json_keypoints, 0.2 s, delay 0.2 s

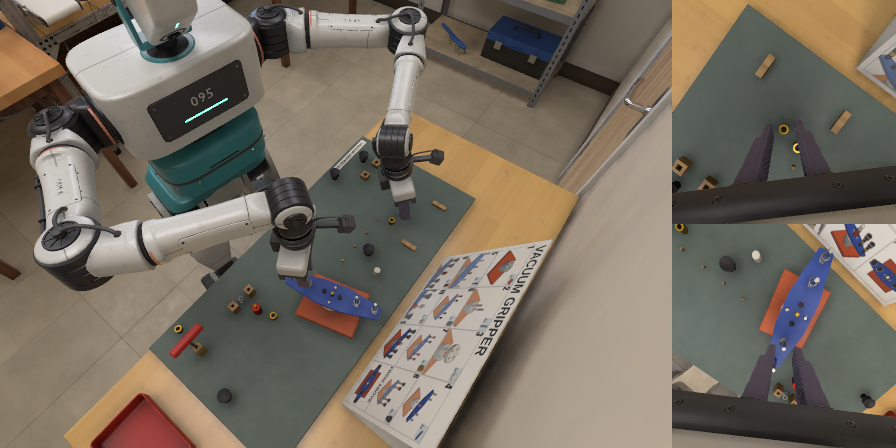R 491 -42 144, 0 0 -100, 66 -75 0, 26. L 481 282 45, 12 17 -98, 82 -58 0, 32. Base. Camera 774 -196 863, -39 33 -86, 67 74 -2
{"right": {"points": [490.4, -42.7, 263.6, 475.5, -25.1, 143.6, 506.0, -59.7, 143.6]}, "left": {"points": [466.5, 261.0, 161.8, 502.5, 266.7, 44.5, 459.7, 296.8, 44.6]}, "base": [0.0, 0.0, 0.000]}

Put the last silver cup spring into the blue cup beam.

{"right": {"points": [463.6, -74.4, 273.7, 445.7, -63.1, 153.7, 481.1, -86.0, 153.7]}, "left": {"points": [466.4, 260.9, 161.9, 502.4, 266.6, 44.6, 459.6, 296.8, 44.6]}}
